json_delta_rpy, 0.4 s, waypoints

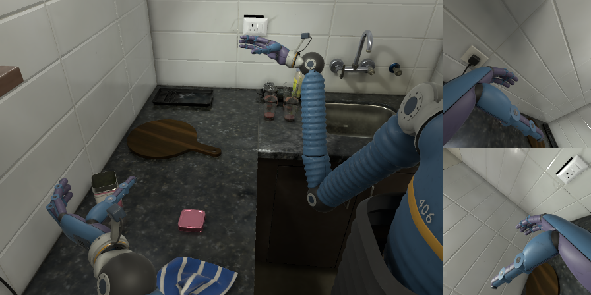R 482 -687 403, 93 32 17, 32 -95 2, 116, tips 15 -27 139, 23 111 142, 6 111 142, -11 111 137. L 753 25 338, 13 -99 5, -99 -12 9, 116, tips 15 27 139, 23 -111 142, 6 -111 142, -11 -112 137. Camera 452 509 778, 9 -82 -57, -99 -10 0

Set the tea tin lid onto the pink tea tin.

{"right": {"position": {"x": 0.5, "y": -0.1, "z": 0.1}}, "left": {"position": {"x": 39.2, "y": -75.6, "z": -106.2}, "rotation": {"roll": 12.9, "pitch": 8.5, "yaw": 9.1}}}
